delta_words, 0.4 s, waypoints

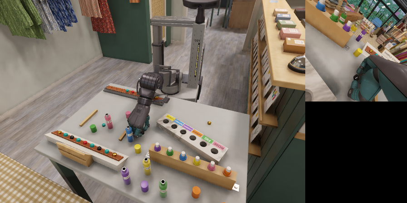R -73 584 513, 1 100 0, -51 0 -86, 8, tips 17 29 104, 18 67 105, 7 36 87, -9 31 78, -18 32 70. Base. Camera 581, -3 62 78, 100 5 0

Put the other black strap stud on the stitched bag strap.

R down 1 tipaway 0 close 7t500505500i500495500m500500499r500500499l500500500 B500500500
